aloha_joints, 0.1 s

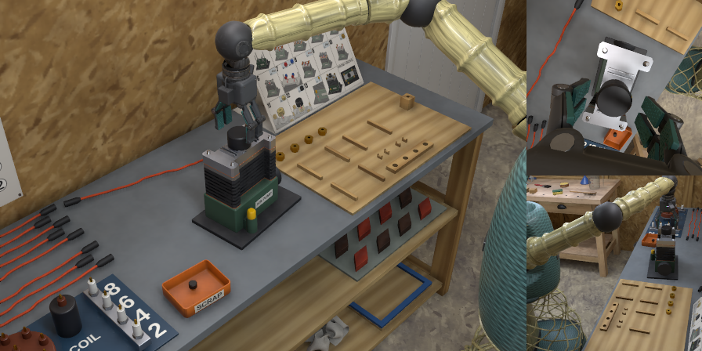R joints 120 17 72 78 -61 -89 -23, 808 40 264, 0 -1 -100, -98 18 0, 84. Torso joints 502. Camera 92 1217 1197, 38 -69 -62, -88 -48 -1
[2.090, 0.298, 1.261, 1.370, -1.063, -1.549, -0.408, 0.75, 0.502]

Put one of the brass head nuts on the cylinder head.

[2.113, 0.304, 1.276, 1.346, -1.048, -1.589, -0.418, 0.39, 0.503]
